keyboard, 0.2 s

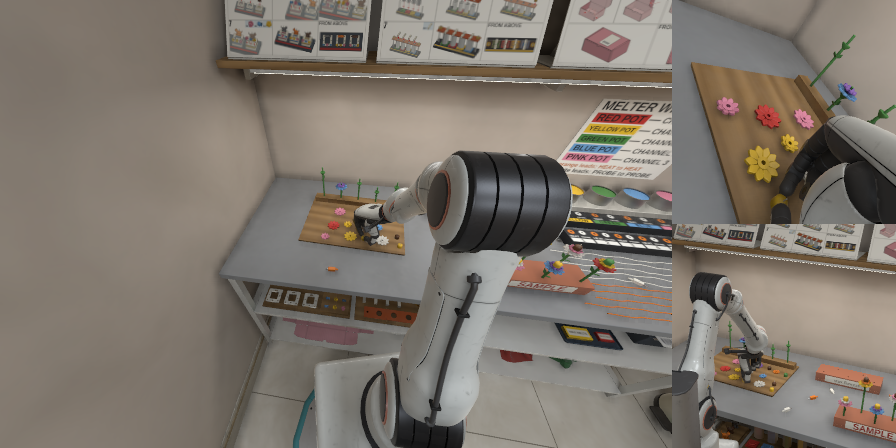R 113 675 598, 0 100 0, -48 0 88, 2, tips 24 48 156, 26 81 158, 9 61 105, -14 57 94, -30 55 85. Base. Camera 689, 0 71 71, 100 0 0

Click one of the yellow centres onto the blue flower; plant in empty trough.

> x2 thumb 1 -1 -1 index 0 1 -1 middle 1 0 -3 ring 0 0 -3 little 1 0 -2
